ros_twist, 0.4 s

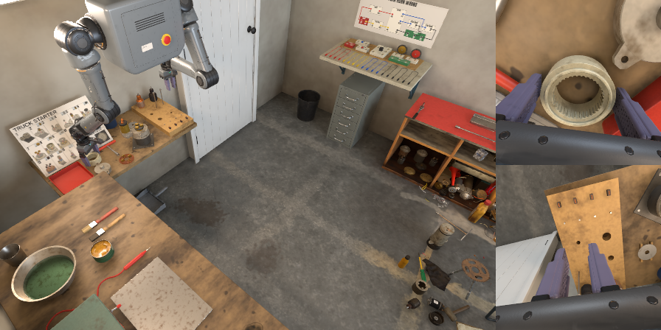R 250 -264 277, 0 0 -100, 6 100 0, 28. L 343 296 24, 0 0 -100, -50 86 0, 94. Base. Camera -1149 679 1266, 45 -54 -72, -76 -65 1

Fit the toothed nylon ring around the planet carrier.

right_twist: {linear: {x: 0.000, y: 0.000, z: 0.000}, angular: {x: 0.00, y: 0.00, z: 0.00}}
right_gripper: {position: 0.028}
left_twist: {linear: {x: -0.002, y: -0.001, z: 0.001}, angular: {x: 0.00, y: 0.00, z: 0.00}}
left_gripper: {position: 0.054}
cmd_vel: {linear: {x: 0.000, y: 0.000}, angular: {z: 0.000}}
